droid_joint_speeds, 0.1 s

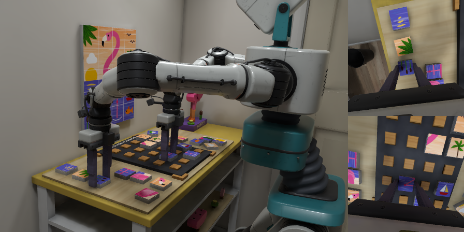R joints 95 7 -110 91 -85 71 -97, 417 21 34, 0 0 -100, -1 -100 0, 55. L joints 97 49 -115 89 95 -70 36, 503 308 24, 1 0 -100, -4 -100 0, 48. Torso joints 281. Base. Camera -92 993 455, 44 -86 -24, -88 -47 6

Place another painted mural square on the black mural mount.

[0.17, 0.01, 0.12, 0.06, 0.13, 0.17, 0.06, 0.57, 0.17, 0.06, 0.10, 0.08, 0.07, -0.23, -0.05, 0.65, -0.001, 0.000, 0.000, 0.00]
